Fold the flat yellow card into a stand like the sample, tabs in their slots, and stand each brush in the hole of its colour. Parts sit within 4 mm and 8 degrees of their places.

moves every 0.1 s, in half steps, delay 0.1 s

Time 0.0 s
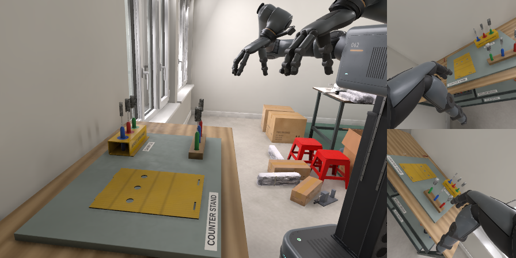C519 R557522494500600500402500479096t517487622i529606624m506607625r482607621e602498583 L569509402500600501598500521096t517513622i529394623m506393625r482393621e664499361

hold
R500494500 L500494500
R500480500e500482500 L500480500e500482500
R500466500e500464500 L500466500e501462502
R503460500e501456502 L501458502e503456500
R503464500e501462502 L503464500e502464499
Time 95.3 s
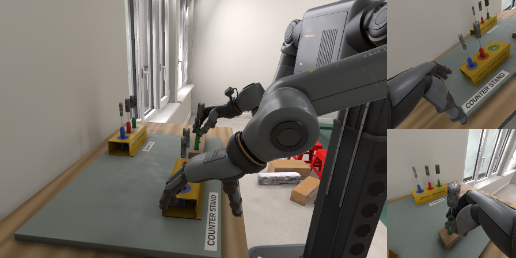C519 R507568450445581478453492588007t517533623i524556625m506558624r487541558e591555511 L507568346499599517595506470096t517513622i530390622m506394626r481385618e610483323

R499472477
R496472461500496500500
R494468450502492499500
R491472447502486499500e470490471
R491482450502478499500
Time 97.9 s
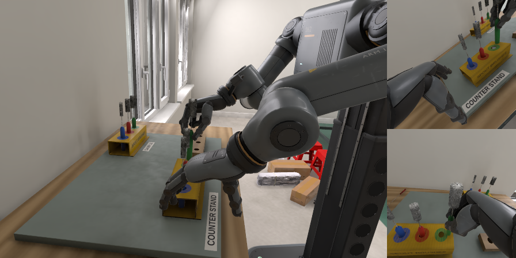C519 R500559411472586457410492544007t517533623i524556625m506558624r487542556e562544503 L507568346499599517595506470096t517513622i530390622m506394626r481385618e610483323

R498498473
R499500480500500497500
R498504491
R499508498
R501510502
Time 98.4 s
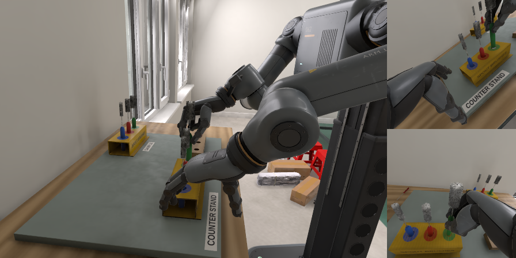C519 R499559405474587457410495544007t517533623i524556625m506558624r487542556e561542497 L507568346499599517595506470096t517513622i530390622m506394626r481385618e610483323

R501512502
hold
hold
hold
R500516500
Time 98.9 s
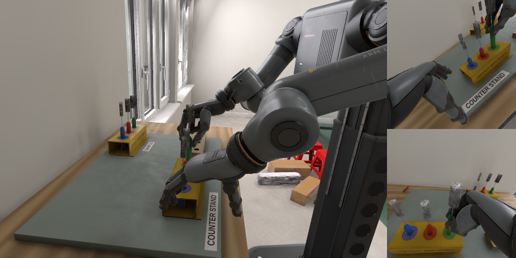C519 R499561405474587457410494544007t517533623i524556625m506558624r487542556e562543498 L507568346499599517595506470096t517513622i530390622m506394626r481385618e610483323

R500532500
R498544501e504504507
R498546501e502502509
R500536500
R500522500
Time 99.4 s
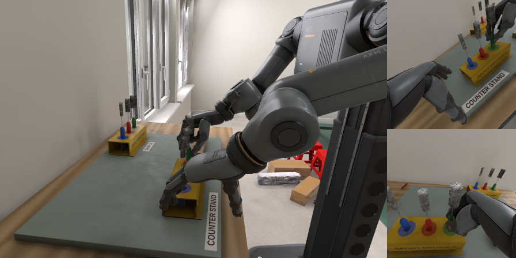C519 R499570405474587457410494544007t517533623i524556625m506558624r487542556e563544499 L507568346499599517595506470096t517513622i530390622m506394626r481385618e610483323

R500512500
R500506500
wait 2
Rt501509497i500495498m500496498
Rt500501500i500499500m500499500
Rt500499500i500501500m500501500
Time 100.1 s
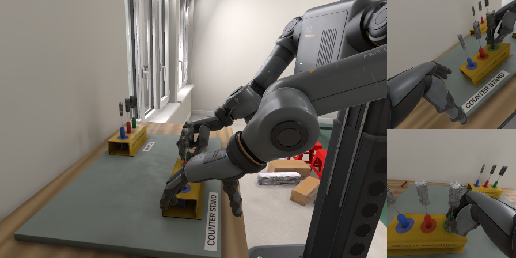C519 R499573405474586457410494544008t517533623i524556625m506558624r487542556e564544499 L507568346499599517595506470096t517513622i530390622m506394626r481385618e610483323

Rt500498500i500502500m500502500
Rt500498500i500502500m500503500
Rt500498500i500503500m500503500
Rt500492500i501511500m500509500r500499504
Rt500487500i501514500m500513500r500498506
Ri501515500m500513500r500499508
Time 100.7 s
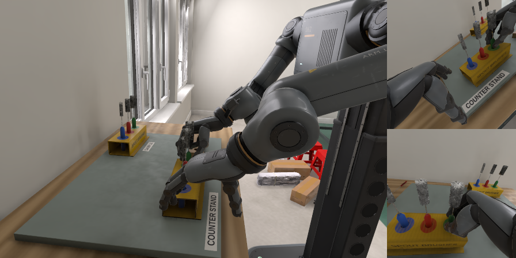C519 R499573405474587457410495544017t517529624i525561625m506563624r487542557e564544499 L507568346499599517595506470096t517513622i530390622m506394626r481385618e610483323

Rt500493500
Rt500498500r500500504
hold
Rr500500502
hold
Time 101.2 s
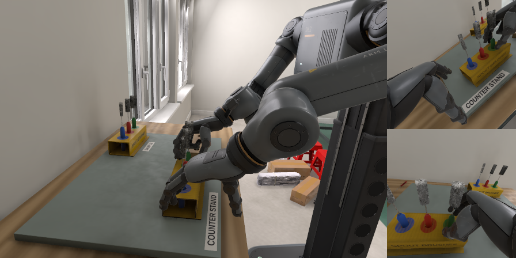C519 R499573405474587457410495544042t517518624i526576625m506576624r487540566e564544499 L507568346499599517595506470096t517513622i530390622m506394626r481385618e610483323

R501498502
R502496506
R508494512
R513490521
R520482533
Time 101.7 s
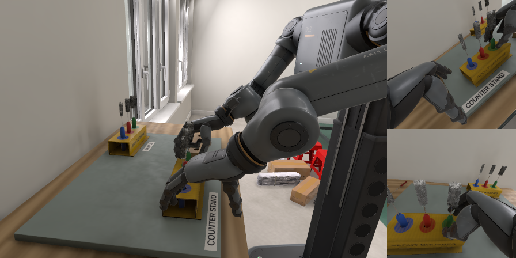C519 R499572406474587457410495544042t517518624i526576625m506576624r487540567e564544500 L507568346499599517595506470096t517513622i530390622m506394626r481385618e610483323

R529476543
R540472550
R553466552e522510550
R560462551e522508547
R562462547e525508542
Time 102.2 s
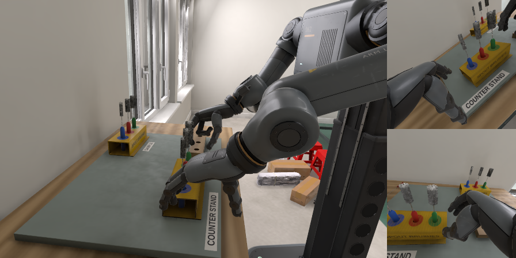C519 R509565418474586457410495544042t517518624i526576625m506576624r487540567e569547511 L507568346499599517595506470096t517513622i530390622m506394626r481385618e610483323

R554468538e522506531
R538478525
R522486513
hold
R503500500
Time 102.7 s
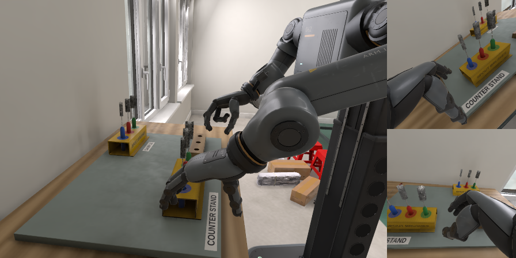C519 R521558427474586457410494544042t517518624i526576625m506576624r487540567e574549519 L507568346499599517595506470096t517513622i530390622m506394626r481385618e610483323

hold
R500500500
hold
hold
hold
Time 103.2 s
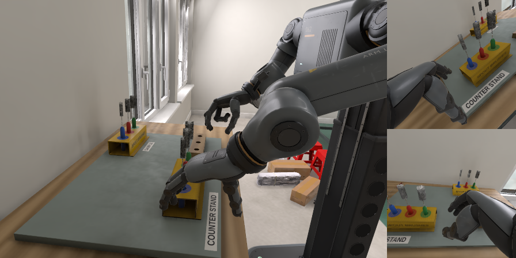C519 R521558427474587457410495544042t517518624i526576625m506576624r487540567e574549519 L507568346499599517595506470096t517513622i530390622m506394626r481385618e610483323

hold
hold
hold
hold
hold
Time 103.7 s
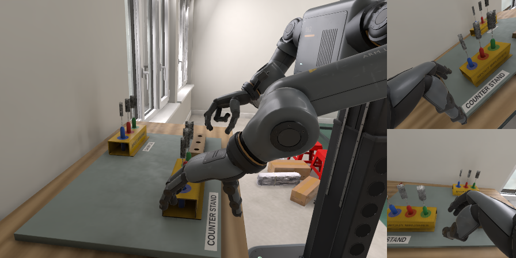C519 R521558427474587457410495544042t517518624i526576625m506576624r487540567e574549519 L507568346499599517595506470096t517513622i530390622m506394626r481385618e610483323

done
